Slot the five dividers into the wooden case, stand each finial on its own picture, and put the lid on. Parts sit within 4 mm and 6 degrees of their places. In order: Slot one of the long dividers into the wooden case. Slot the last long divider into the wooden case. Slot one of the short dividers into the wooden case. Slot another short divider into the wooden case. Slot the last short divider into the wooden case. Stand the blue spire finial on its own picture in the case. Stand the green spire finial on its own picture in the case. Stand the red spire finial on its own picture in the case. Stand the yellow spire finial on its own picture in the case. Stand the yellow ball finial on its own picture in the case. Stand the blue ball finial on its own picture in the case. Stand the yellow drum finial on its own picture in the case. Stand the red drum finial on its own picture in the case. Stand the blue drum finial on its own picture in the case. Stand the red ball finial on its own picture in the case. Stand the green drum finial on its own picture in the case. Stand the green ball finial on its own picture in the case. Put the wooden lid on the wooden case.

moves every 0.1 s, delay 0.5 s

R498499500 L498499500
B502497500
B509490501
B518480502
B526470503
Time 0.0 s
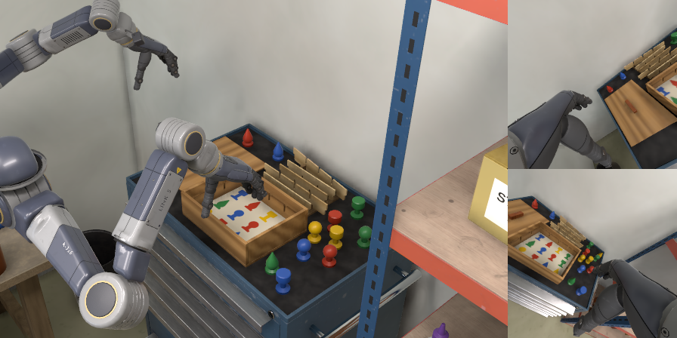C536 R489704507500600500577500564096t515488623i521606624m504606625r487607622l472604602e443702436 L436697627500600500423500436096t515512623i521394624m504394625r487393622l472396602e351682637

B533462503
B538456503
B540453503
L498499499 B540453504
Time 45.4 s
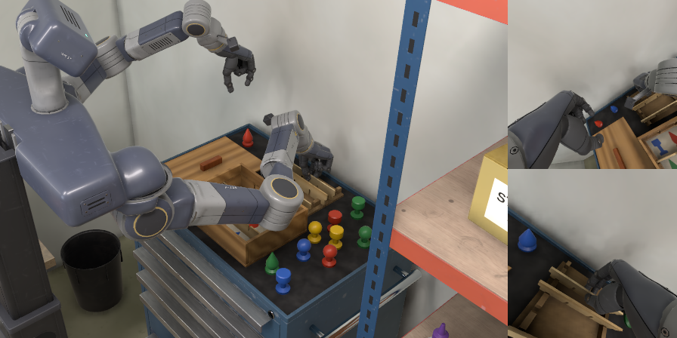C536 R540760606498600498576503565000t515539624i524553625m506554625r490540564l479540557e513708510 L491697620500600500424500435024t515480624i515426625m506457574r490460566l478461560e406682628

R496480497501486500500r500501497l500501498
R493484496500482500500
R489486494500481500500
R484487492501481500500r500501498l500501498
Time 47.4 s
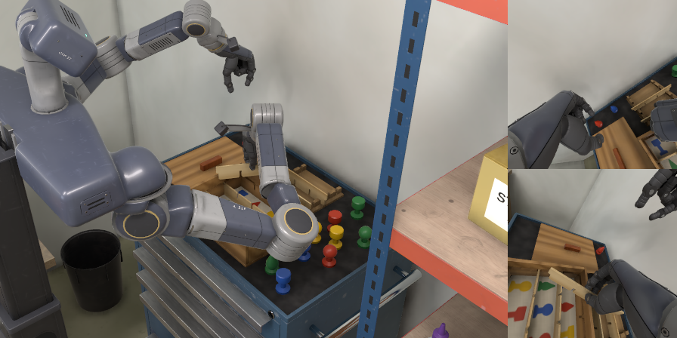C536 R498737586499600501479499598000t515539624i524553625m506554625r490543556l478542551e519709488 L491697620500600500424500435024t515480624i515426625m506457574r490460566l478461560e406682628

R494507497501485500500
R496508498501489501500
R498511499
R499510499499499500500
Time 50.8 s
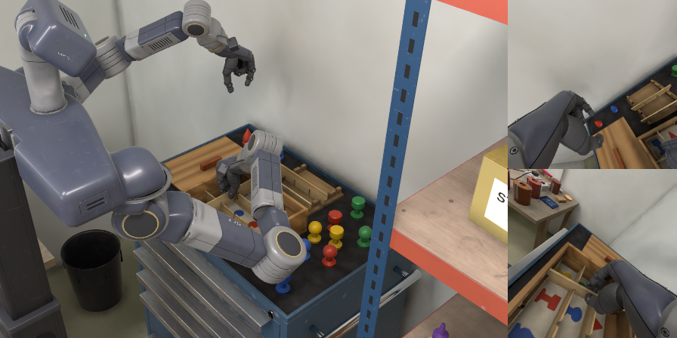C536 R485756580496600502436496577000t515539624i524552625m506553625r490543556l478542551e514722486 L491697620500600500424500435024t515480624i515426625m506457574r490460566l478461560e406682628

R499506499
hold
hold
hold
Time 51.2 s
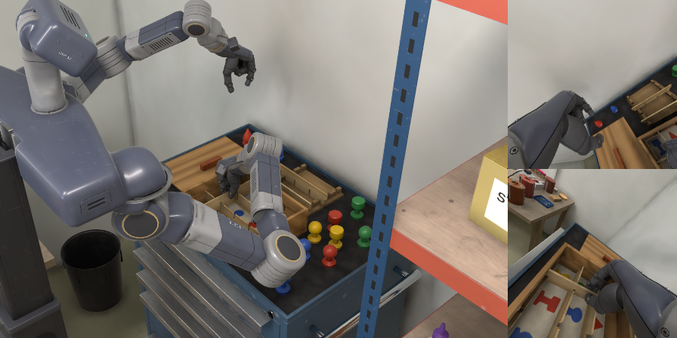C536 R485756580496600504440494580000t515539624i524552625m506554626r490543556l478542551e513724484 L491697620500600500424500435024t515480624i515426625m506457574r490460566l478461560e406682628

R499501499501501500500i497491496m500494496e501499498
R499503499502501500500
R499505499502501500500
R499507499
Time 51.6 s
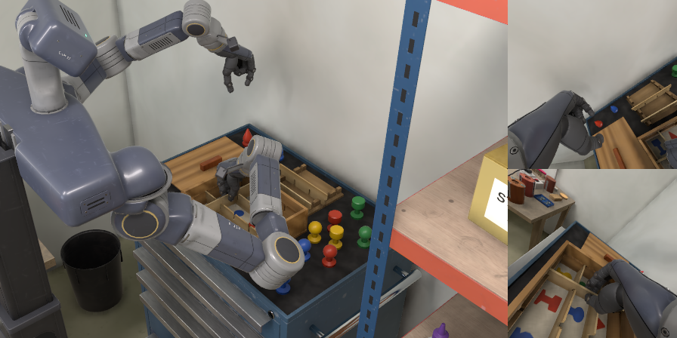C536 R485758580496600504440494580000t515539624i524552625m506554626r490543556l478542551e512725484 L491697620500600500424500434024t515480624i515426625m506457574r490460566l478461560e406682628

R500506499
R500503499
R499501499
Ri499492497
hold
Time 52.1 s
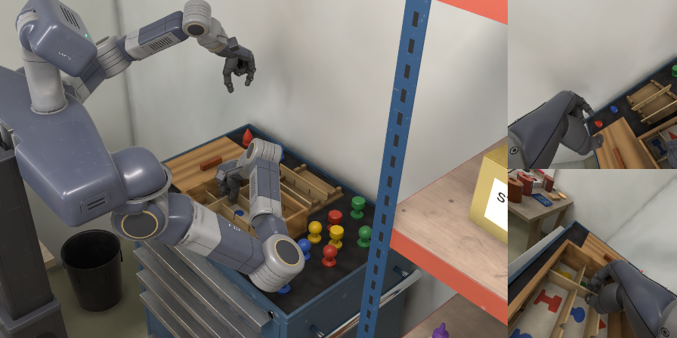C536 R485759580495600506441492580000t515538624i523552625m507553625r490543556l478542551e512725483 L491697620500600500424500435024t515480624i515426625m506457574r490460566l478461560e406682628

hold
Rt501507498i499496498m499497499
Rt499500500i499500500m500499500
Rt500498500i499501500m500501500
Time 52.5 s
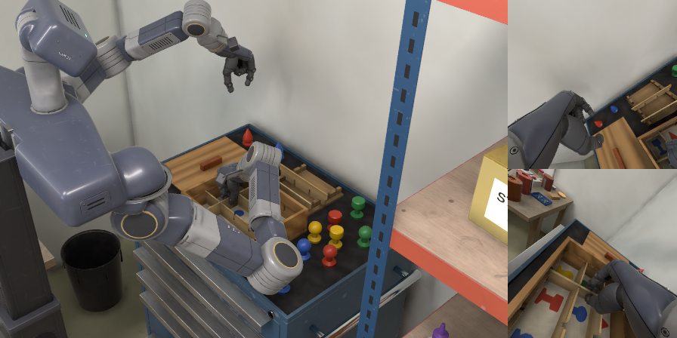C536 R485761580496600507441492580000t515538624i523552625m507553625r490543556l478542551e512726482 L491697620500600500424500435024t515480624i515426625m506457574r490460566l478461560e406682628

Rt500497500i500503500m500503500
Rt501497500i500504500m500504500
Rt501496500i500507500m500506500r500499502l500499501
Rt501498500r501497503l501498505
Rt500499500r500498506l500499504
Rm499501500r500499504l501498504
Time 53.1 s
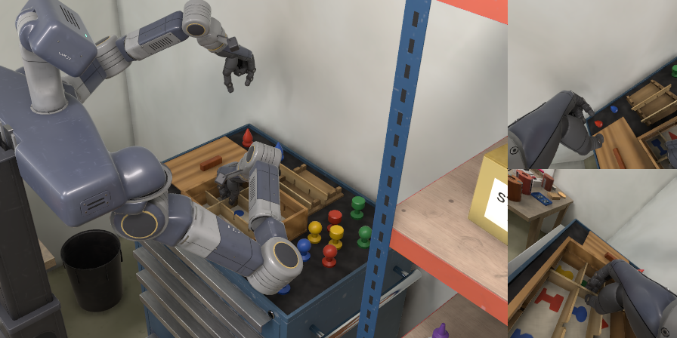C536 R485761580496600507441492580002t514537624i523553626m507554626r490543556l478542551e512726482 L491697620500600500424500434024t515480624i515426625m506457574r490460566l478461560e406682628

Ri501501500l501499504
R499494500r500500502l501499504
R499486499r500500502
R499481499500502500500r500500502
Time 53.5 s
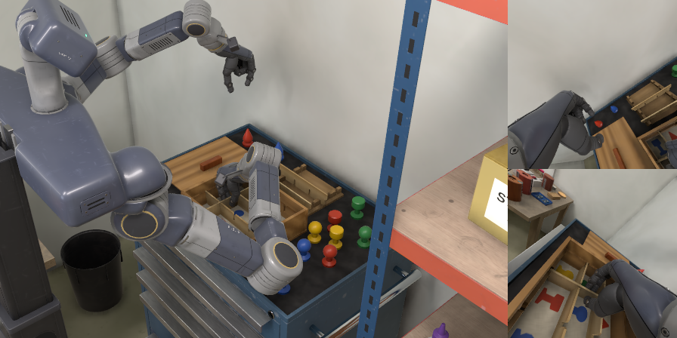C536 R485761580496600506441492580011t515533624i523559625m507560625r490541558l478540552e512727482 L491697620500600500424500435024t515480624i515426625m506457574r490460566l478461560e406682628

R500482500500507500500r500500502
R502484501500512500500r500500502
R505486501500516500500r500500502
R509488502501518500500e503494497
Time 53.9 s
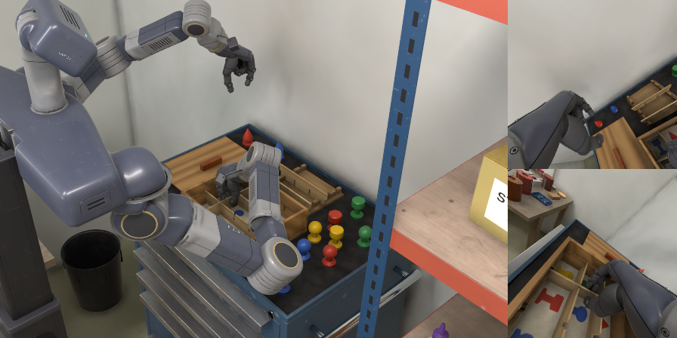C536 R485760580496600507441492580013t515533624i524561625m506561625r490540562l479539558e512726482 L491697620500600500424500435024t515480624i515426625m506457574r490460566l478461560e406682628

R512490504501519500500
R515491506500519500500
R519493507500519500500
R523495509500518499500
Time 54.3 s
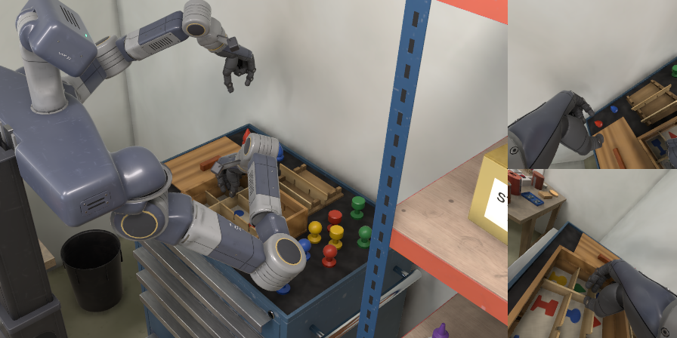C536 R485753581496600507449492586013t515533624i524561625m506561625r490540565l479539559e513724482 L491697620500600500424500434024t515480624i515426625m506457574r490460566l478461560e406682628

R527496511500518499500
R531497512500519500500e503493508
R534499513501519500500e503493509
R537500514501518500500
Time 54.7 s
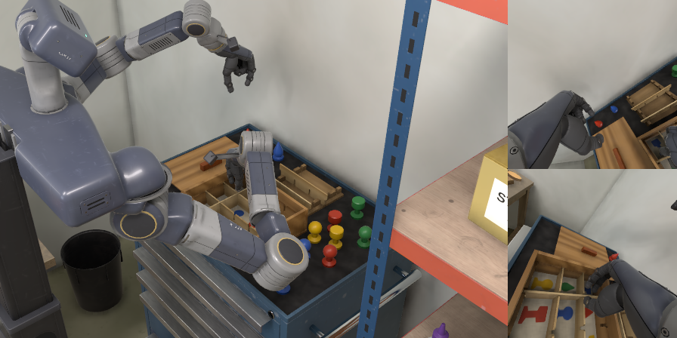C536 R491749583498600508475492596013t515533624i524561625m506561625r490540566l479539559e514722481 L491697620500600500424500435024t515480624i515426625m506457574r490460566l478461560e406682628

R538501514500518499500
R536503514500519499500
R533504513500519500500
R529505511501519500500
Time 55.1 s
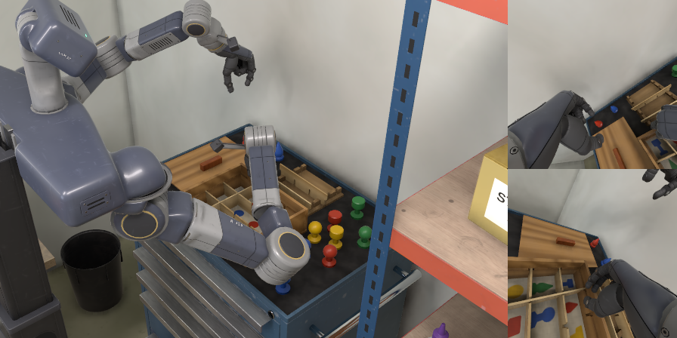C536 R503747588500600508503492600013t515533624i524561625m506561625r490540566l479539559e515720484 L491697620500600500424500435024t515480624i515426625m506457574r490460566l478461560e406682628

R524505509501519499500e499496515
R519507507500518499500
R515507506500518499500
R510507504500518499500
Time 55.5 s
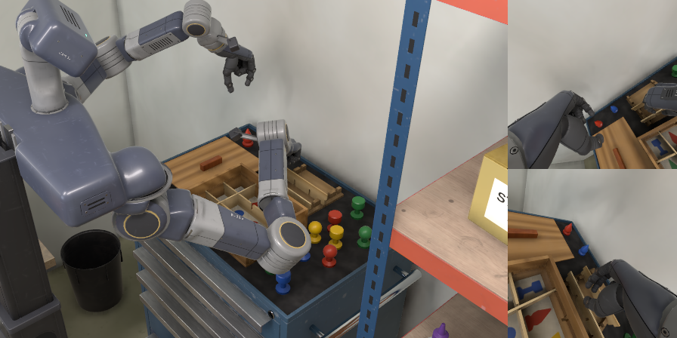C536 R519748594503600508530492595013t515533624i524561625m506561625r490540566l479539559e516718489 L491697620500600500424500434024t515480624i515426625m506457574r490460566l478461560e406682628

R505507502500515500500
R502506500501511500500
R501504499501508500500
R499502499500504499500
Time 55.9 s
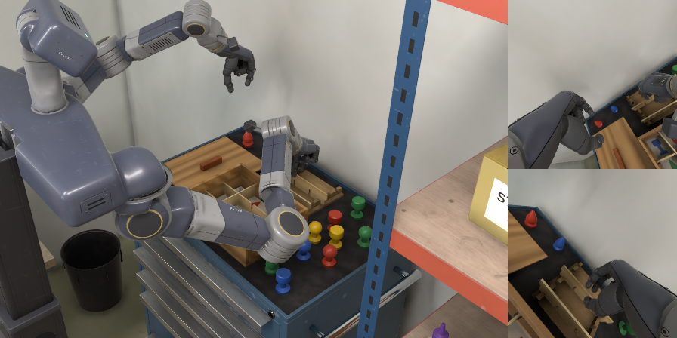C536 R531751599505600507555492583013t515533624i524561625m506561625r490540566l479539559e515717496 L491697620500600500424500434024t515480624i515426625m506457574r490460566l478461560e406682628

R499500499500502499500
hold
hold
hold
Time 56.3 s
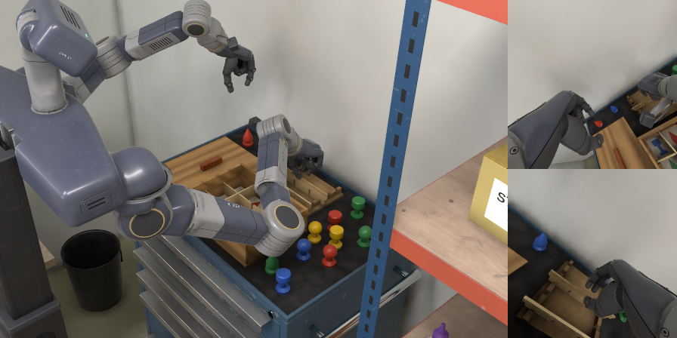C536 R534754601506600506573491568013t515533624i524561625m506561625r490540566l479539559e513718500 L491697620500600500424500434024t515480624i515426625m506457574r490460566l478461560e406682628

hold
R499505499
R499510499
R499511500
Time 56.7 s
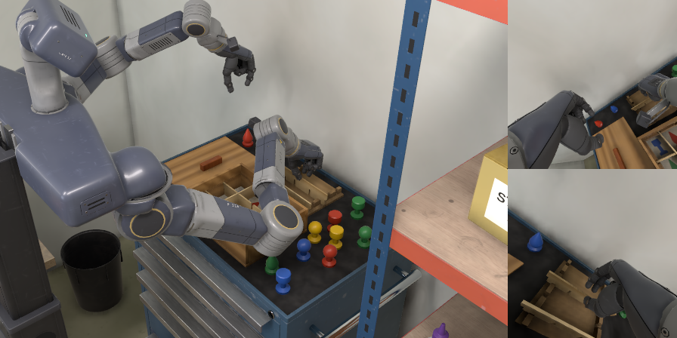C536 R534754601507600506576491565013t515533624i524561625m506561625r490540566l479539559e512718501 L491697620500600500424500435024t515480624i515426625m506457574r490460566l478461560e406682628

R500508500
R500505499e500498501
hold
R499499499500500500500
hold
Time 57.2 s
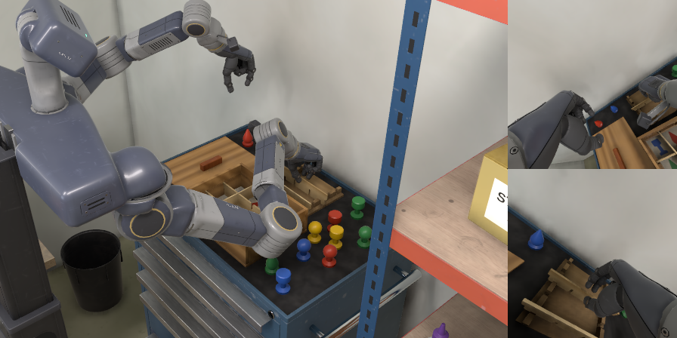C536 R534757601507600506575491565013t515533624i524561625m506561625r490540566l479539559e512719501 L491697620500600500424500435024t515480624i515426625m506457574r490460566l478461560e406682628

hold
Rt500504500i500496500m500496500
Rt500505500i500495500m500495500
Rt500505500i500495500m500495500
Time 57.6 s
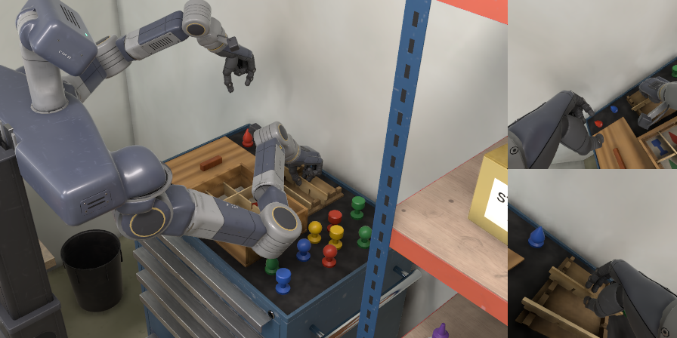C536 R535759601507600506575491565013t515533624i524561625m506561625r490540566l479539559e512719501 L491697620500600500424500434024t515480624i515426625m506457574r490460566l478461560e406682628

Rt500505500i500494500m500495500
Rt500504500i500494500m500495500
Rt500501500i499497500m500499500
Rt501507497i499498498m500498498r500500499
Rt502513495i498496497m500496497r500500497l500501498
R499499499t502515494i498494497m500494497l501500497
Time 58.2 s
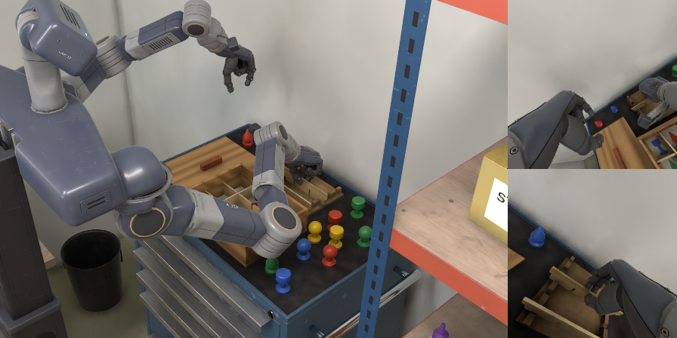C536 R535759601507600506575491565006t515537624i524557626m506557625r490540566l479539559e512719501 L491697620500600500424500434024t515480624i515426625m506457574r490460566l478461560e406682628

R499490499r500500497l501500497
R499480499r500500497l501501497
R499474499500498500500t501512496m499493497r500500497l500500498
R499473498500495500500r500500497l500500498
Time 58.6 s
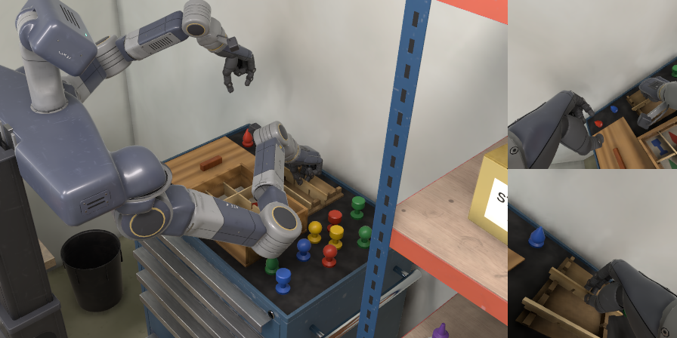C536 R534759601507600506575491565001t515538625i524554626m506554626r490540566l479539559e512719501 L491697620500600500424500435024t515480624i515426625m506457574r490460566l478461560e406682628

R498476497500489500500r500501497l500500498
R497481496500484500500
R494484495500482500500e507493488
R491485493500481500500r500501498l500501499
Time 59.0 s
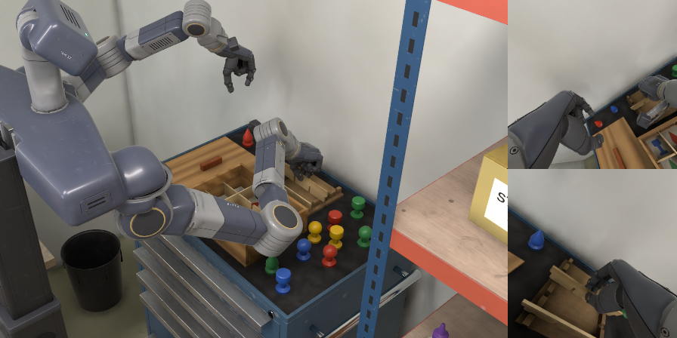C536 R534755601507600506575491565000t515540624i523555625m507554625r490540562l479539556e512718501 L491697620500600500424500434024t515480624i515426625m506457574r490460566l478461560e406682628

R489487490500481500500
R487488489500481500500
R483490486500481501500r499501499l500501499
R481492484500481501500
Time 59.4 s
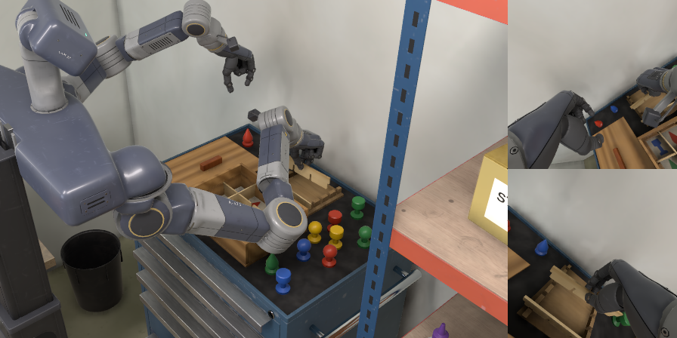C536 R534745600506600507565491576000t515540624i523554625m506554625r490541558l479540553e515715499 L491697620500600500424500435024t515480624i515426625m506457574r490460566l478461560e406682628

R479494483500481500500e502501483
R476495481500481500500
R473497478500481500500
R470498476500480501500
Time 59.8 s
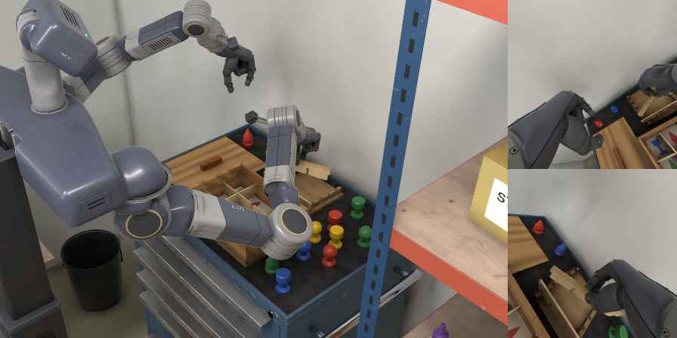C536 R529740597504600508541491591000t515540624i523554625m506554625r490542557l478541552e517713493 L491697620500600500424500435024t515480624i515426625m506457574r490460566l478461560e406682628

R468499475499480501500
R468501475499481500500
R471502477500481500500e497506487
R474503480500481500500
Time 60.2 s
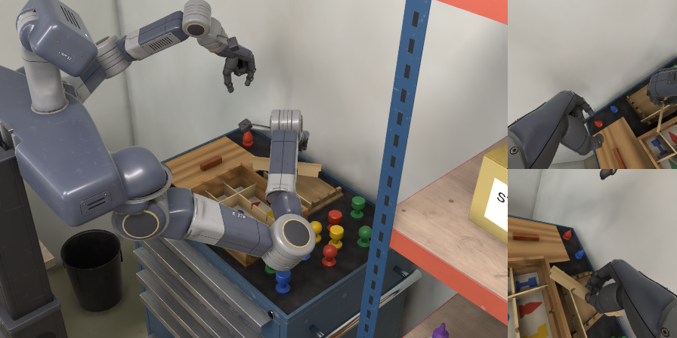C536 R521737589502600509513491599000t515540624i523554625m506554625r490542556l478541551e518714485 L491697620500600500424500435024t515480624i515426625m506457574r490460566l478461560e406682628

R478504483499481501500
R482505486499481501500
R487506489500481500500
R490507492500481500500
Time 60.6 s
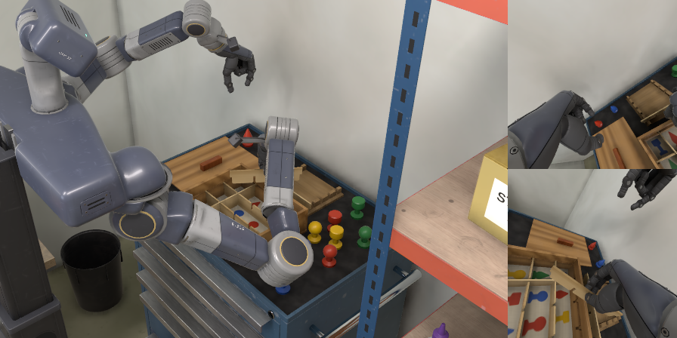C536 R507737579499600509484491598000t515540624i523554625m506554625r490542556l478541551e516719478 L491697620500600500424500435024t515480624i515426625m506457574r490460566l478461560e406682628

R493506495500484500500
R496505498500488500500
R498508499500493500500
R499511499e499501500
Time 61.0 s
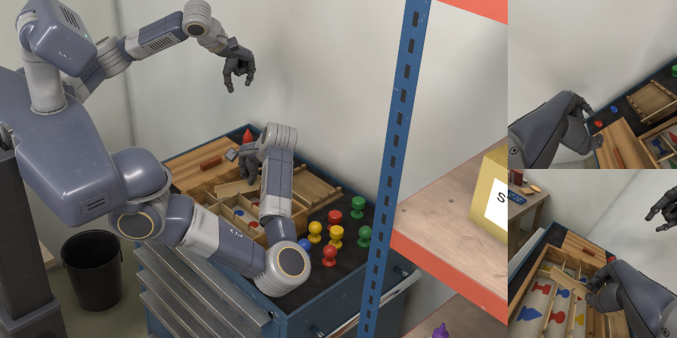C536 R498739571496600508457491590000t515540624i523554625m506554625r490542556l478541551e515721474 L491697620500600500424500435024t515480624i515426625m506457574r490460566l478461560e406682628

R499509499
hold
R500501499
hold
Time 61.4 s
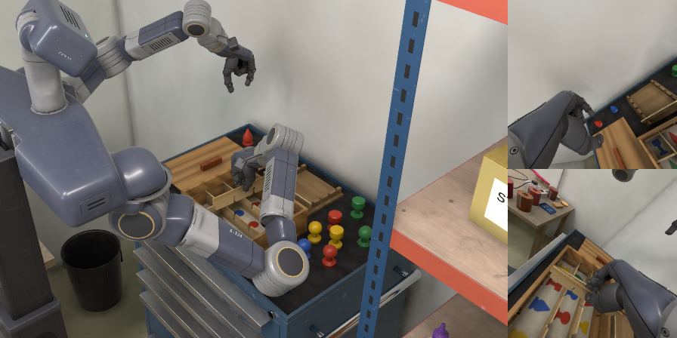C536 R495742569495600507437491577000t515540624i523554625m506554625r490542556l478541551e514722476 L491697620500600500424500434024t515480624i515426625m506457574r490460566l478461560e406682628

hold
hold
R498501499500499500500
R498502498501498499500
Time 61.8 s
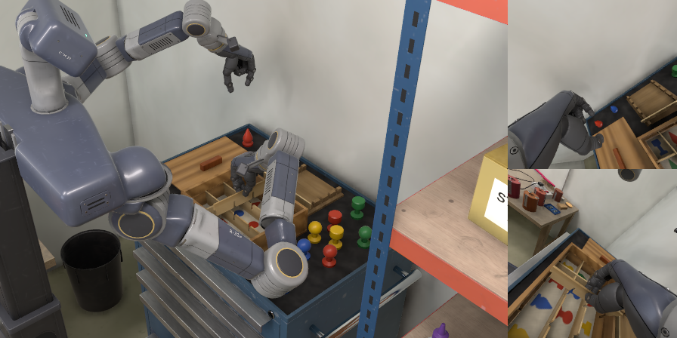C536 R495745569494600507435491575000t515540624i523554625m506554625r490542556l478541551e514723476 L491697620500600500424500434024t515480624i515426625m506457574r490460566l478461560e406682628

R498503499
R499504499
R499507499
R499509499
R499511500
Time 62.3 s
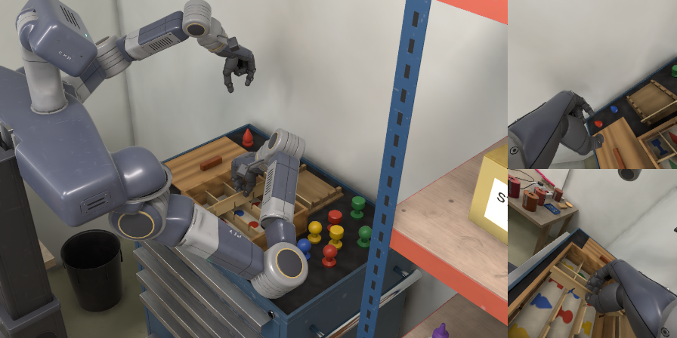C536 R495746569494600507435491575000t515540624i523554625m506554625r490542556l478541551e514723476 L491697620500600500424500434024t515480624i515426625m506457574r490460566l478461560e406682628

R499512499
R499511499
R499509499
R499507500
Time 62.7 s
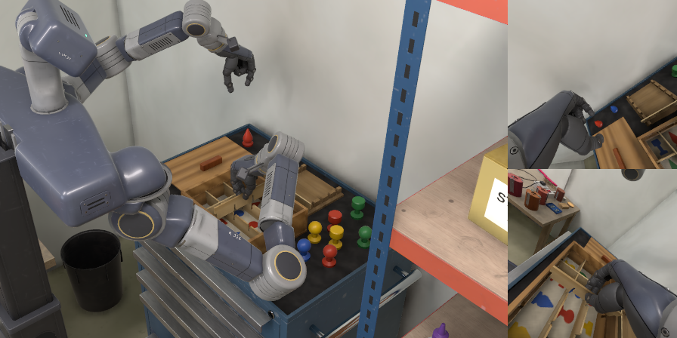C536 R495748568495600508434491574000t515540624i523554625m506554625r490542556l478541551e513725475 L491697620500600500424500435024t515480624i515426625m506457574r490460566l478461560e406682628

R499505500
R499504499
R499504499
R499503499
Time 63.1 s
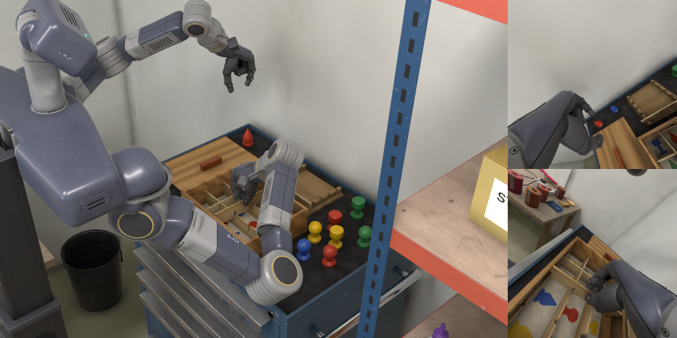C536 R495753568495600508434491574000t515540624i523554625m506554625r490542556l478541551e511727474 L491697620500600500424500435024t515480624i515426625m506457574r490460566l478461560e406682628

hold
Rt500513495i499495498m499493496
hold
hold
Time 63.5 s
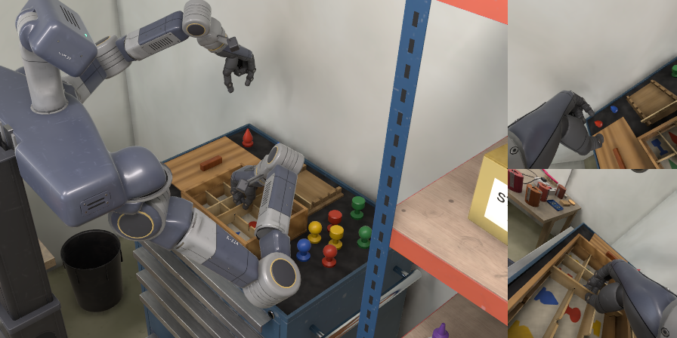C536 R495756569495600508434491574000t515540624i523554625m506554625r490542556l478541551e510729474 L491697620500600500424500435024t515480624i515426625m506457574r490460566l478461560e406682628

R499501499
R499503500
R499506500
R499507499
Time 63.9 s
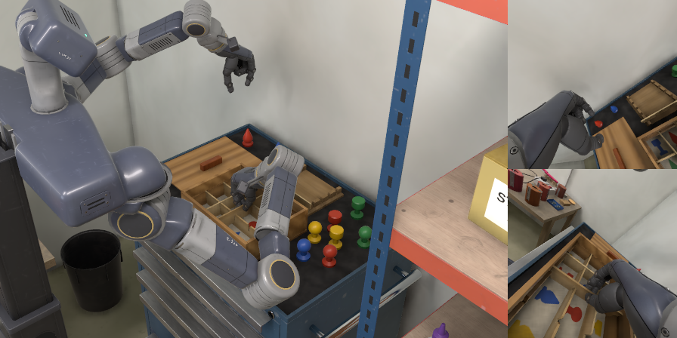C536 R495757568495600508434491574000t515540624i523554625m506554625r490542556l478541551e510729474 L491697620500600500424500435024t515480624i515426625m506457574r490460566l478461560e406682628

R499506499
hold
hold
hold
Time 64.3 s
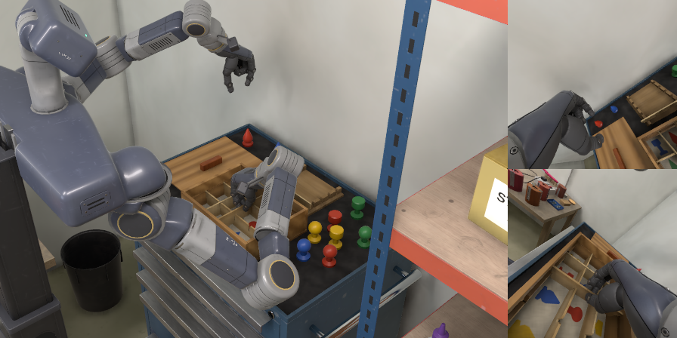C536 R495757568495600508434491574000t514540624i523555625m506554625r490542556l478541551e509729474 L491697620500600500424500435024t515480624i515426625m506457574r490460566l478461560e406682628

Rt500506498i500497499m500497498
Rt500501500i500499500m500499500
Rt500499500i500502500m500501500
Rt500497500i500503500m500503500
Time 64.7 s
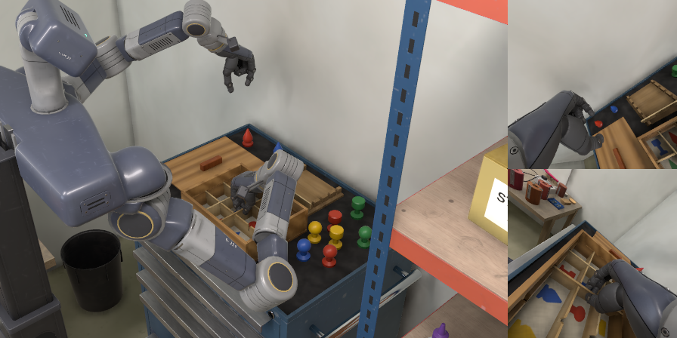C536 R495760569495600508434491574000t514540624i523555625m506554625r490542556l478541551e509731474 L491697620500600500424500435024t515480624i515426625m506457574r490460566l478461560e406682628

Rt500496500i500504500m500504500
Ri500504500m500504500
Rt500497500m500503500r500499502l500499501
R499500499t501498500m500502500r500498506l501498505
Ri500501500
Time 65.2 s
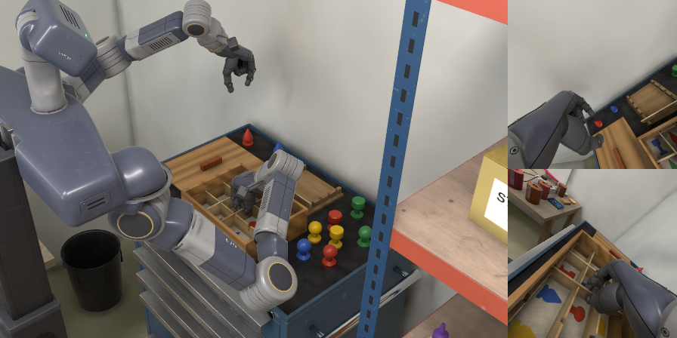C536 R495760569495600508434491574002t514538624i524555626m506555625r490542556l478541551e509731474 L491697620500600500424500435024t515480624i515426625m506457574r490460566l478461560e406682628

hold
R499494500t500499500r500500502l500500502
R499484500r500500502l500500502e508490503
R499480500500503500500r500500502
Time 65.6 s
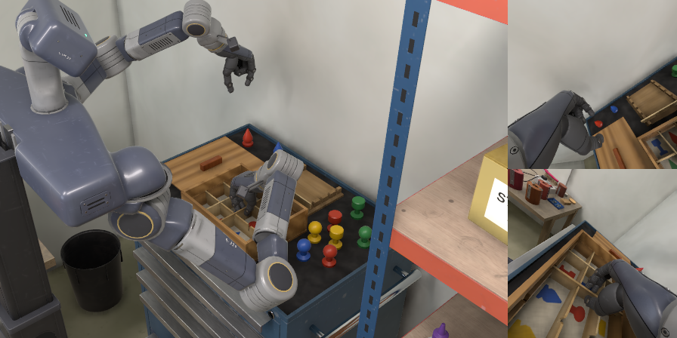C536 R495760569495600508434491574010t514535624i524560625m506560625r490542557l478541551e509731474 L491697620500600500424500435024t515480624i515426625m506457574r490460566l478461560e406682628

R500484500499508500500r500500502l500500502
R501488500499514500500r500500502
R503489502499518500500l501500501
R506490505500519500500l501500501
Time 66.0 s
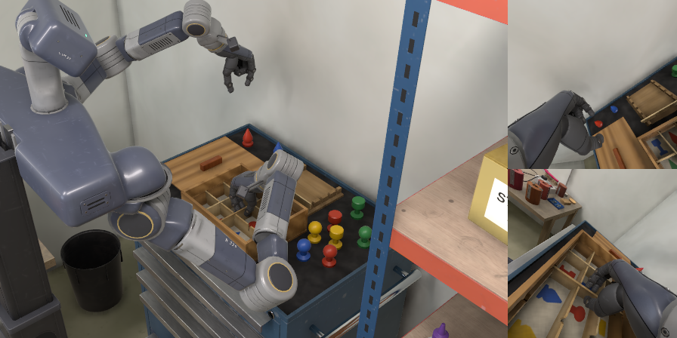C536 R495759569495600508434491574012t515533624i524561625m506561625r490541562l479539556e509730474 L491697620500600500424500435024t515480624i515426625m506457574r490460566l478461560e406682628

R509492507500519500500
R511493509499520500500
R513493511499520500500e504494506
R515494512499519500500e505492507
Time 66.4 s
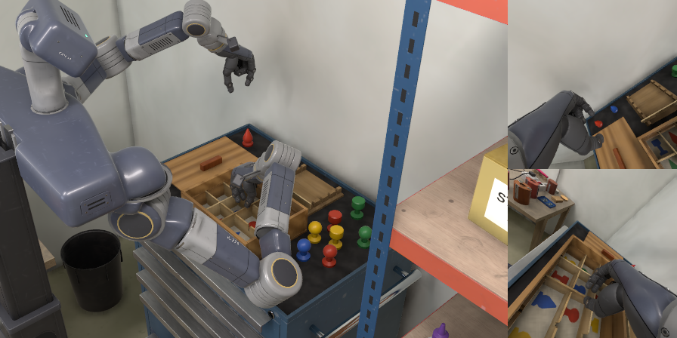C536 R495752569496600507443492581013t515533624i524561625m506561625r490540565l478539559e511728473 L491697620500600500424500435024t515480624i515426625m506457574r490460566l478461560e406682628

R518495514500519500500e505493510
R520496516500520500500
R521497517499520500500
R521498516499519500500
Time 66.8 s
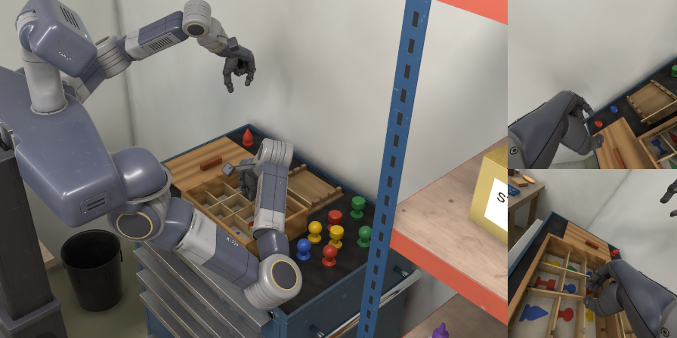C536 R499749572498600507469493595013t515533624i524561625m506561625r490541566l479539560e511727472 L491697620500600500424500435024t515480624i515426625m506457574r490460566l478461560e406682628

R519500515500519500500
R516501513500520500500
R514502511499520500500
R512504509499519500500e501496515
